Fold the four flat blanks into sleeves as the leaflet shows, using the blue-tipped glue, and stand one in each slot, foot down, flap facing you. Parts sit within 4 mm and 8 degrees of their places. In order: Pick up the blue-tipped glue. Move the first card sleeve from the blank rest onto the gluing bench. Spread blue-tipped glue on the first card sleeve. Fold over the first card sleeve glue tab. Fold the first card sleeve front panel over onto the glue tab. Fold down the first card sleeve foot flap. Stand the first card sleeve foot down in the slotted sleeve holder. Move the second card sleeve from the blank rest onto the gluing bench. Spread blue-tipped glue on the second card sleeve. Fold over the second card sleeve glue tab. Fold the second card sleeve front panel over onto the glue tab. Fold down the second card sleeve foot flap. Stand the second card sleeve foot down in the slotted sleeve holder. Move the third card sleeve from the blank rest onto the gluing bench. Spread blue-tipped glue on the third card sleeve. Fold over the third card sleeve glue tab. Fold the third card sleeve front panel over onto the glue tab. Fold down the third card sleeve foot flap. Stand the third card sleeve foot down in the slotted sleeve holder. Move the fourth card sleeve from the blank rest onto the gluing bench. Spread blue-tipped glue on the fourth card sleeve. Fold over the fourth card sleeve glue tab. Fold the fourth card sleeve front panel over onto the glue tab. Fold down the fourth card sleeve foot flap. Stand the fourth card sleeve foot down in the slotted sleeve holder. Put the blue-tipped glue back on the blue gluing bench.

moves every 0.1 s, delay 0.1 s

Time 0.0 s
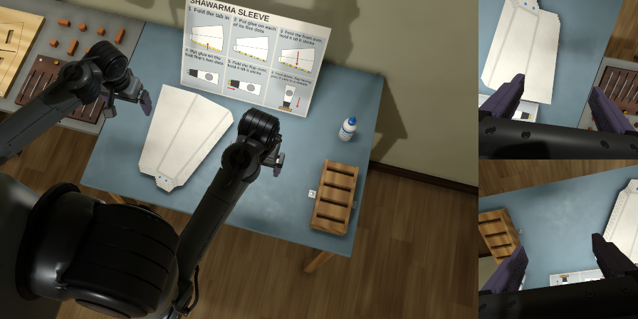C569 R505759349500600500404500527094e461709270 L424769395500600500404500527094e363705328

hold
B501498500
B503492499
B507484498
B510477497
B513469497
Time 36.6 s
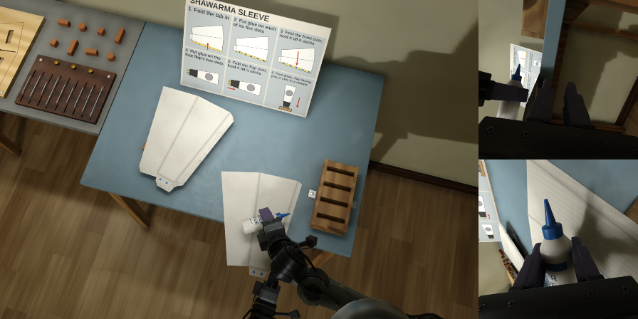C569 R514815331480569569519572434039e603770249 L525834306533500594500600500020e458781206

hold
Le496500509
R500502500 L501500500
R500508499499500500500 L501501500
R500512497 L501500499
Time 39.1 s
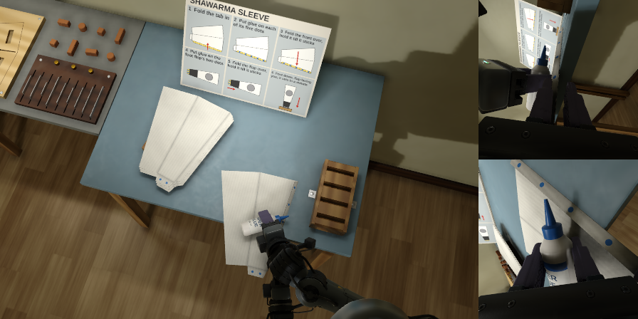C569 R513820331479569569519572433039e602771248 L522826309495500600500600500020e477779205

hold
hold
hold
hold
hold
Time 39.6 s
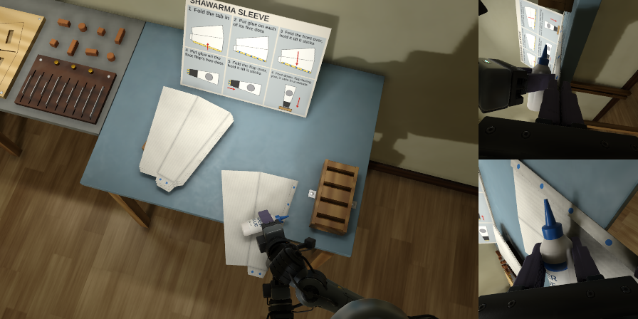C569 R513820331479569569519572433039e602771248 L521825309494500600500600500002e478778205

hold
L501501499
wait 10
L501501499499501500525
hold
hold
hold
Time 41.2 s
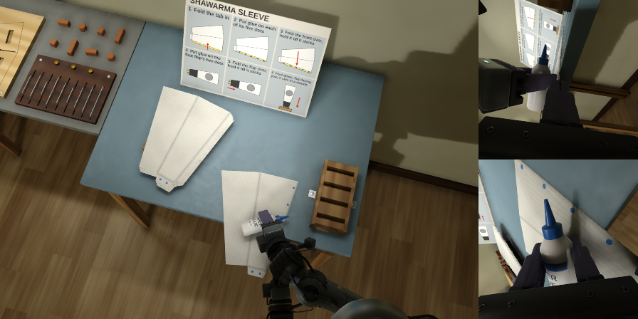C569 R513820331480569569519572433039e602771248 L521825309494500600500600500001e477778205

hold
L501500500500500500500
hold
hold
R502499500499501500500 L497500497500503500500
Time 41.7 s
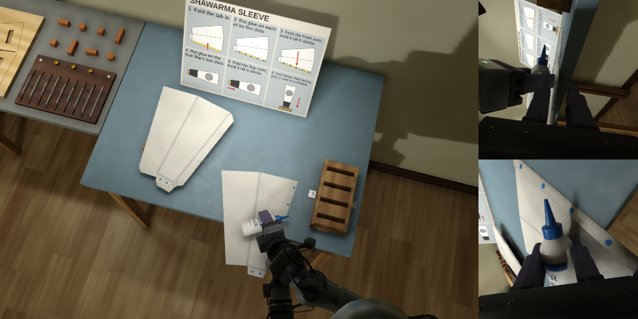C569 R513820331479569569519572433039e602771248 L521826309495500600500600500026e477778205

R503485502499503501500 L489500492500508500500
R503475506499508506500 L480500487500512500500
R505480514497517515500 L475499489500511500500e446502493
R509491520496524522500 L473500493500508500500
R513497523496526524500 L472500497501505500500
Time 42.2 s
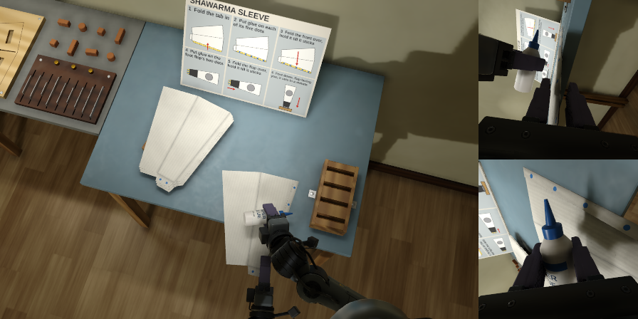C569 R516813335482569570494570429039e601772247 L512825304510501599500600499026e458780201

R513498523496526524500 L470500499
R512499522496526523500 L468500500
R511499522496526523500 L468500500500501500500
R511499522496526523500 L468500500e473494499
R511499521495526523500 L473500500
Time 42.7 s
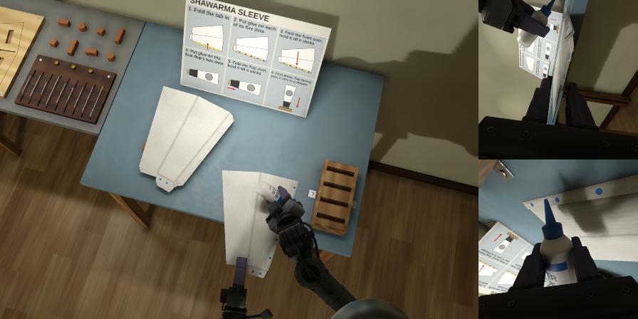C569 R523812347487568572433547443039e588777239 L495825304514500599500600500026e441778198

R511499521495526523500 L486500501
R512499522496526523500
R513499522496527523500
R510499518497522520500
R504499509498511510500
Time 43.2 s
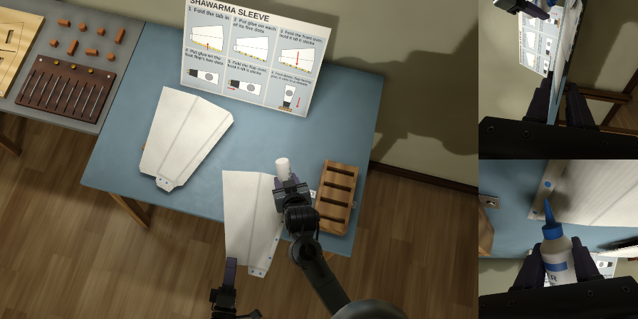C569 R529812360492570571401502487039e569776239 L490825304514500599500600500026e436777198

R501500501500503502500
hold
hold
R500499501500500500500
hold
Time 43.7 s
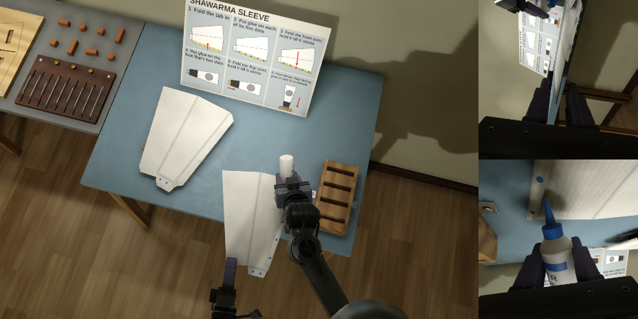C569 R529812360493570571401500490039e568776239 L490825304514500599500600500026e436777198

R505500510
R510501520500501500500
R513503526
R513505526
R508507515
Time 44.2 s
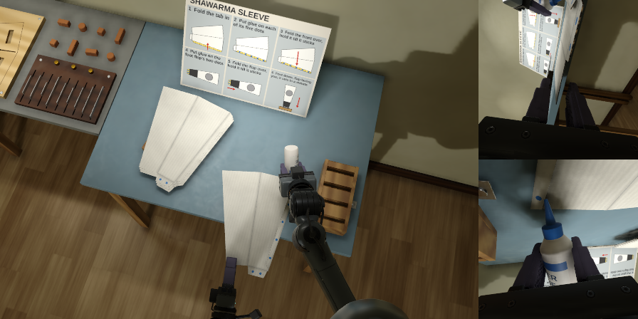C569 R535813371493570571400500491039e567773246 L490825304514500599500600500026e436777198

R503506502
R500504496
R500502497
hold
hold
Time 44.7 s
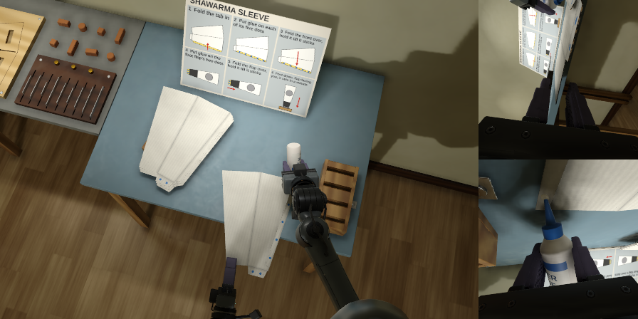C569 R535815371493570571400500491039e567773246 L490825304514500599500600500026e436777198

R500497503
R499494504
R493493490
R487496470500501500500
R487501466 L499500498
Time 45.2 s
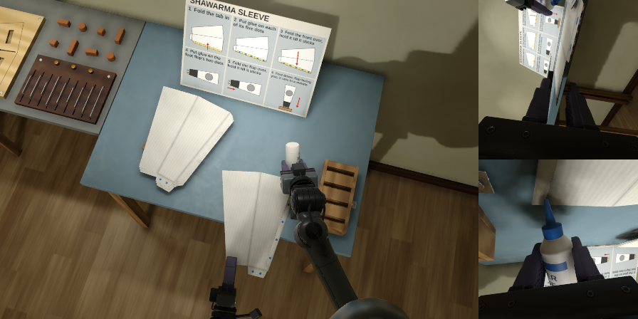C569 R533813368493570571400500491039e567774246 L490825304514500599500600500026e436777198

R492503476
R498504488
R500505494
R501504497
R500502498
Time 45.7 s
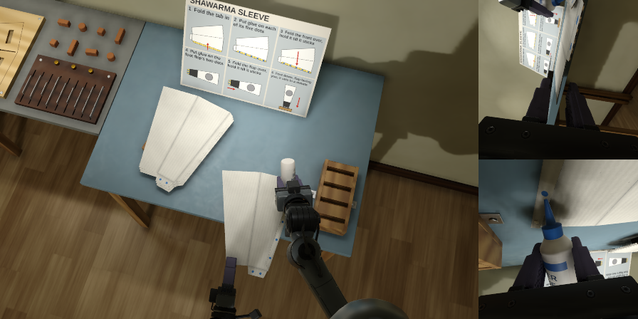C569 R530815358494570571400500491039e568777237 L490825304514500599500600500026e436777198

hold
hold
R500497503
R499494504
R493494490
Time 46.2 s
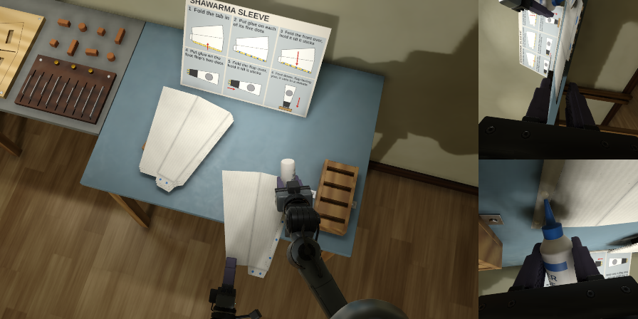C569 R530814359494570571400500492039e568777237 L490825304514500599500600500026e436777198

R487495470
R487500466
R492503476
R497504488
R500505494
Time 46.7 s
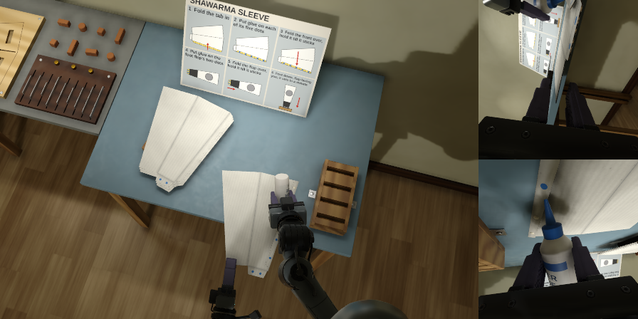C569 R525814346494570571400500492039e569779230 L490825303514500599500600500026e436777198

R500504496
hold
R500500500
hold
R500497503
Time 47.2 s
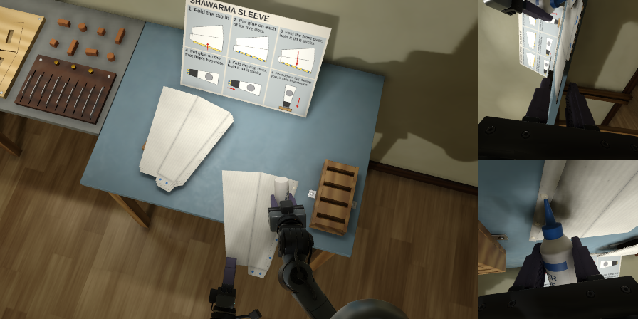C569 R525815345494570571400500492039e569779228 L490825304514500599500600500026e436777198

R499494504
R493494490
R486496470
R487500466
R493503476
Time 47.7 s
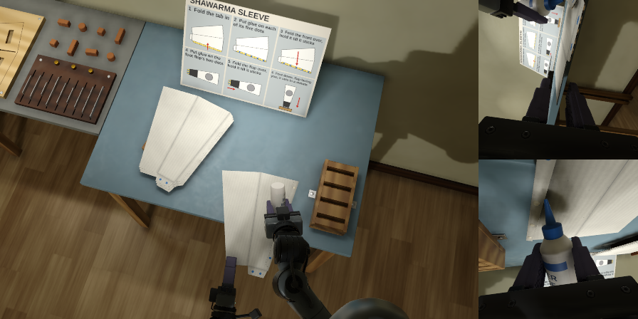C569 R521813336494570571400500491039e570780223 L490825303514500599500600500026e436777198

R498504488
R500505494
R500503497
R500502498
hold
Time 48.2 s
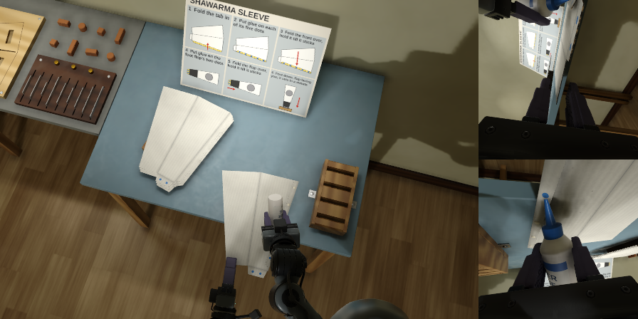C569 R521815332494570571400500492039e570780220 L490825304514500599500600500026e436777198

hold
R500497503
R499494504
R493494490
R486495470
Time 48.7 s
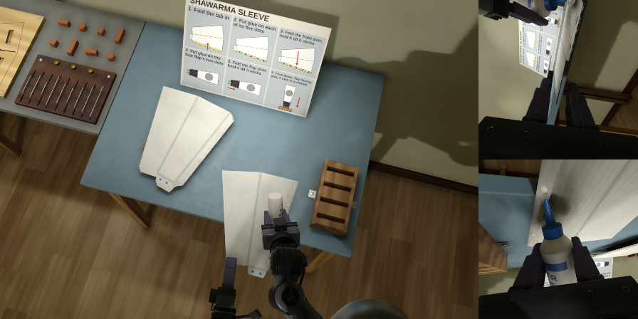C569 R520814333494570571400500492039e570780221 L490825304514500599500600500026e436777198

R487499466
R492503477
R497505488
R500504494
R500504496
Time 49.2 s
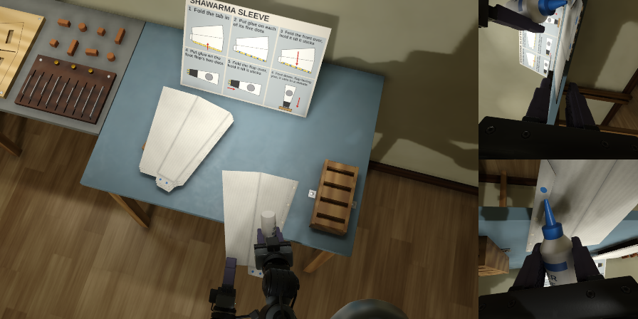C569 R516814320494570571400500492039e570780214 L490825304514500599500600500026e436777198

R500502498
hold
hold
R500497503
R499494504
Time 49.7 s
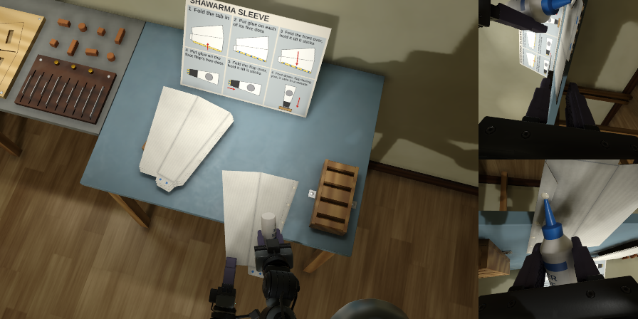C569 R516815320494570571400500491039e570780214 L490825304514500599500600500026e436777198

R492492495
R484492482
R480493475
R480493474
R487495483
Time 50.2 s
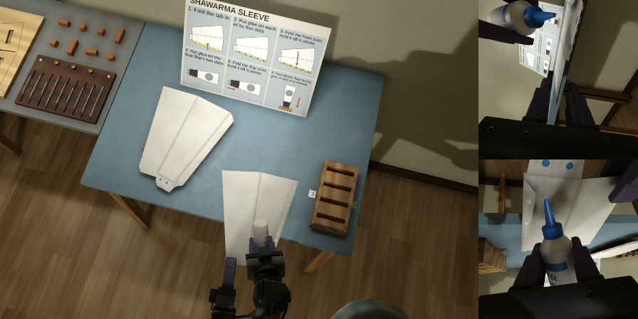C569 R508811311494570571400500491039e565779210 L490825303514500599500600500026e436777198

R495498494
hold
hold
hold
L500500500
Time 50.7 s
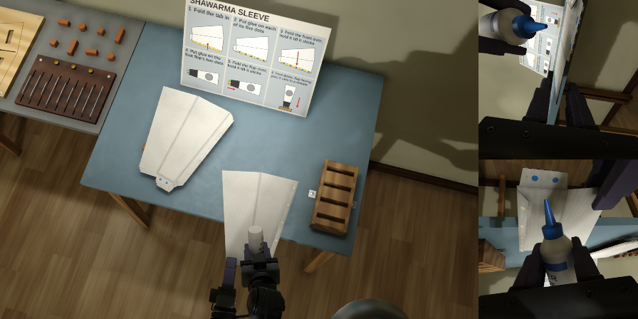C569 R506810309494570571400500492039e564779209 L490825304514500599500600500026e436777198

R500500500
R500500499
hold
hold
hold
R507488508 L499500501500501501474
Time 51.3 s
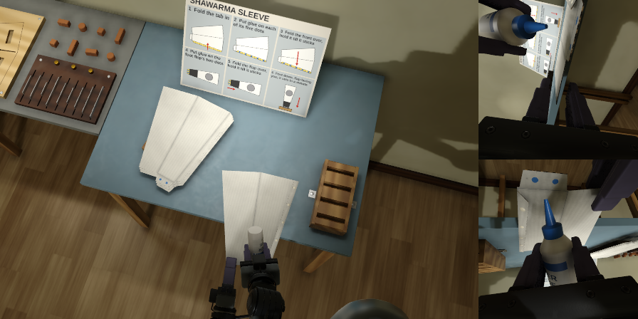C569 R506810309494570571400500492039e564779209 L490825304514500599500600500026e436777198

R513477515 L497499502500502501500
R514474517e502501515
R513477515
R511481512501498498500
R507486510501496497500
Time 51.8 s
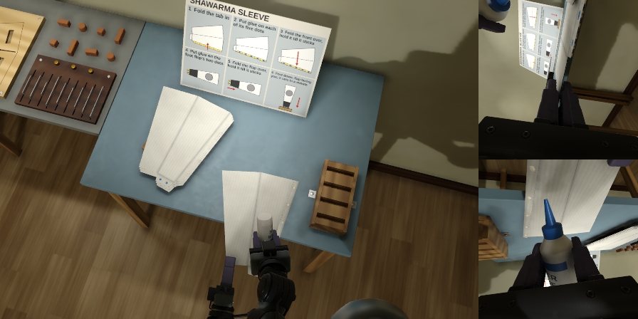C569 R513798317493570572401501490039e564779216 L489825304516500599499600500000e434776198

R505489510501495495500
R505489510501494494500
R505490510501492492500
R504492510502490490500 L500499500501500502500
R502493510502488489500 L501495500502500512500
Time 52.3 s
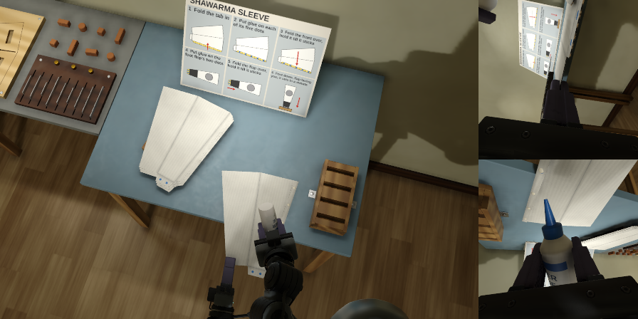C569 R516793322493569572404515476039e566779223 L489825304516500599498600500000e434776198

R502494510502486488500 L501490500504500524500
R501495511503483486500 L502488500505500529500
R501496511503481484500 L504488500505500529500
R500497510503480482500 L506490499504500529500e491499509
R499498511504479481500 L507490499504500529500e493499510
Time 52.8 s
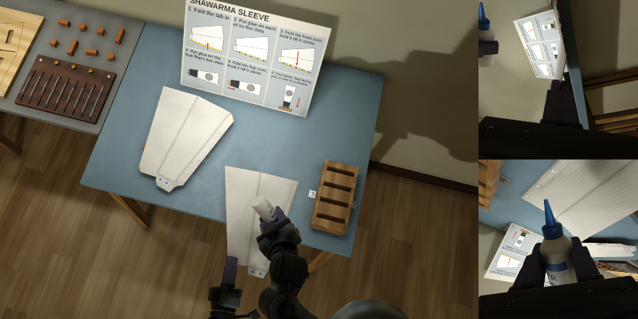C569 R516791327489568572421539452039e572779229 L491819304516500599454589508000e431775200

R498499510504480481500 L507490499505500529500
R499500508503481483500 L508491499505500529500
R499500507503482485500 L510493498504500529500
R499500507503483486500 L511494498504500529500
R498500507502484485500 L511495498505500529500
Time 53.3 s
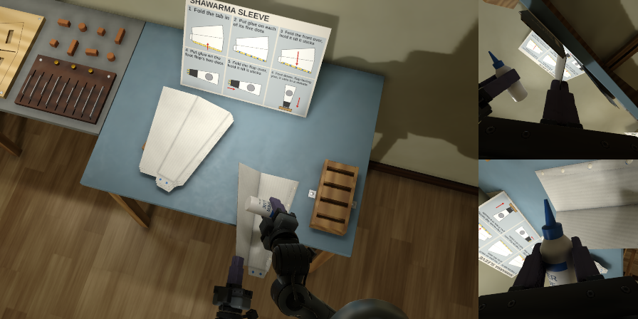C569 R516790333485568572465564432039e583778238 L496814303516500599412545514000e429775205

R498500507502484485500 L511496499505500529500e503502510
R498500508503483486500 L512497499504500529500
R499500507503483486500 L512499498504500529500
R499500506503484485500 L512501497504501529500
R499500507503485486500 L512502498504500529500
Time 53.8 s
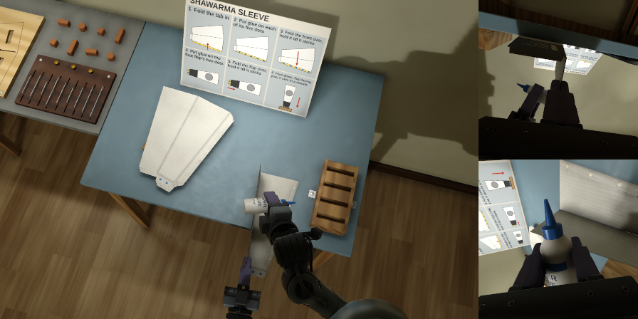C569 R515791336482569570502572430039e587777241 L502813302516500599401496516000e431777209

R499503505501490492500 L512503498504500529500
R500508501 L512505498504500530500e508502510
R499516499 L511506498504500529500
R500522500 L510507499504500529500e510503501
R500526499 L509508499504501529500e511503496
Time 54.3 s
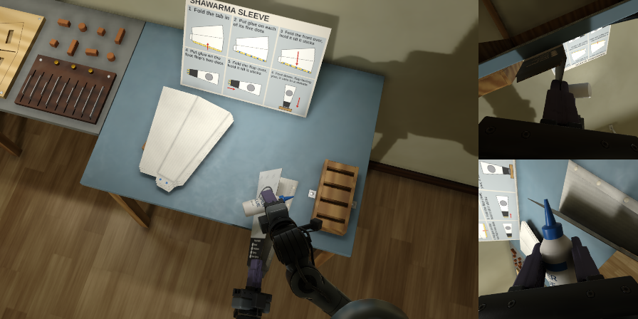C569 R514798338481570569518572433039e587777239 L509815301515499599422438512000e438779212

R500526499 L508509498503500527500e509502499
R500523499 L505506499502500517500
R501517500
R500511500
R499507500 L500500500
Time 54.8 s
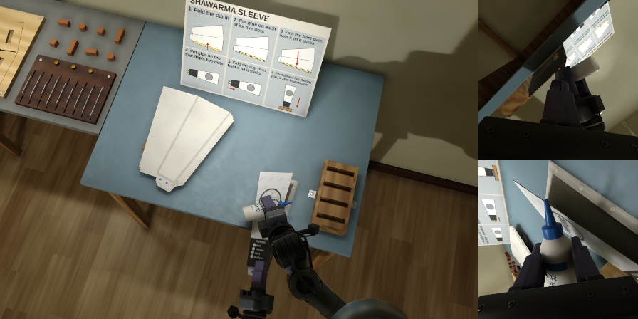C569 R514809338481570569518572433039e586778236 L511818301516499599441420509000e441779212

R500503500
hold
hold
R500500500
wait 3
L501501499
hold
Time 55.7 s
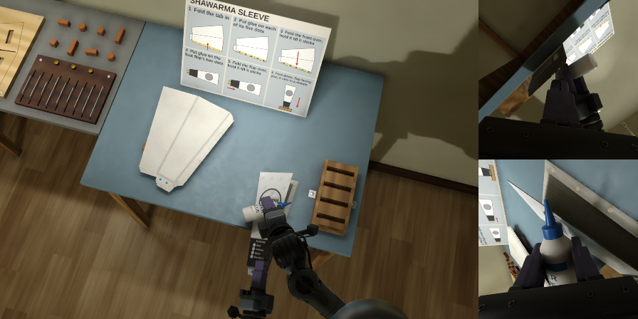C569 R514810338481570569518572433039e586778236 L511818301516499599441420509000e441779212

hold
hold
L500501499499500500513
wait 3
L500500500
hold
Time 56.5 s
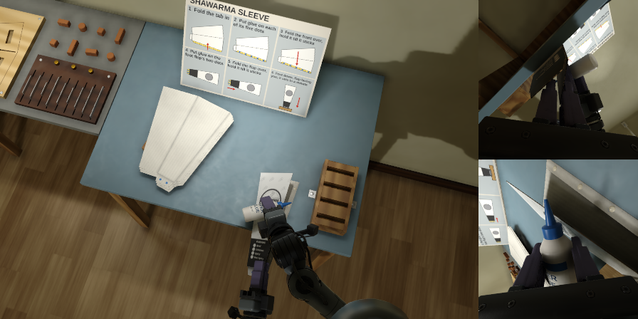C569 R514810338481570569518572433039e586778236 L511818300516500599441420509013e441779212

R501500500 L499500495
R501501500 L497500484e497498483
R501502499 L496500477e495498477
R501503498 L494501475500500501500e494497482
R503504499 L489504482501501505500
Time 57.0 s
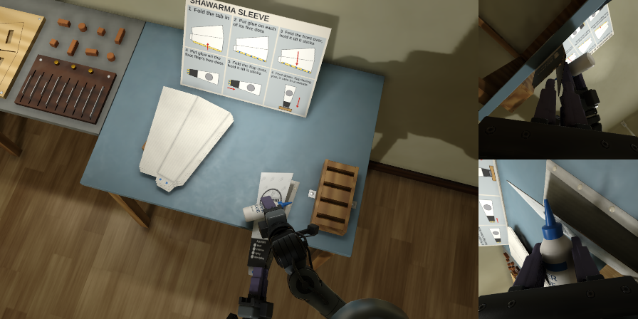C569 R515810338481570569518572433039e586778235 L510818294516500599441420510013e440779206

R505507500 L482508491503502510500
R506511500 L476511497504502514500
R505513499 L475513498503502516500
R504512499 L474514499503503516500
R502511499 L474514500504503516500
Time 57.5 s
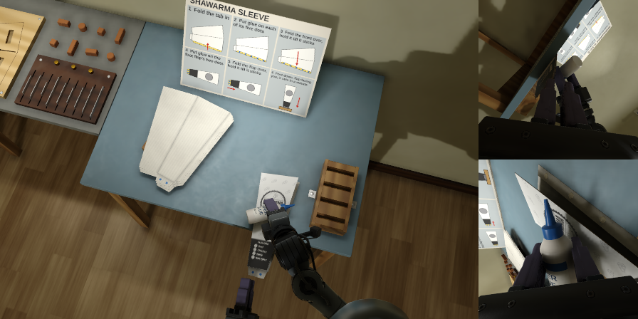C569 R517815337481570569518572433039e588779233 L500823289519500598459409508013e432776204

R501510500 L473513500504502516500
R501508500 L474513500504502516500
R501506500 L474514499503503517500e487495498
R500505500 L474514499503503517500e488495497
R500504500 L480511499502502512500
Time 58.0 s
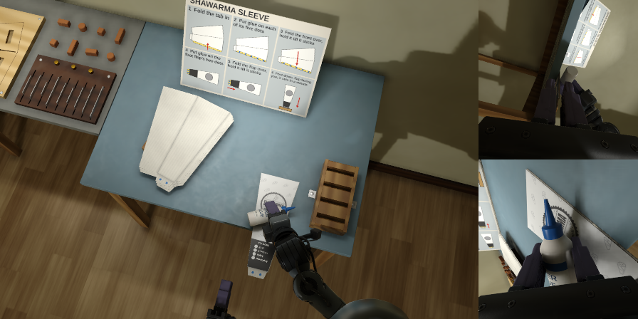C569 R518820337481570569518572433039e588779232 L484831288525500597492400502013e423773205

L490504500501501505500
hold
hold
hold
hold
hold
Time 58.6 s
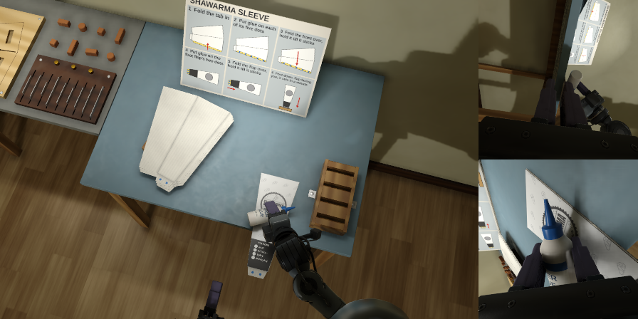C569 R518820337481570569518572433039e588779232 L480833288526500596500400500013e422772205

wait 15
R501502500
R501498499
R500494500
R499489500
R498489501
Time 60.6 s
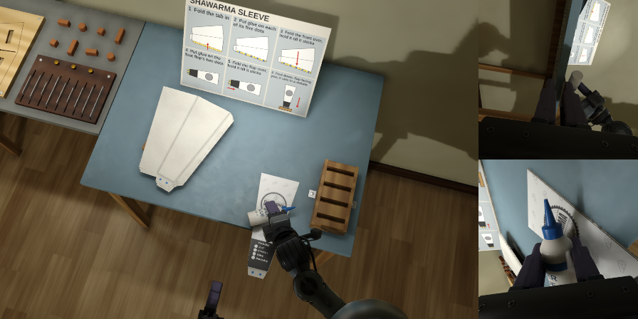C569 R518817337481570569518572433039e588779233 L480833288526500596500400500013e422772205

hold
hold
hold
hold
R497491492497506507500e493503490
R493483482494513514500e486505481
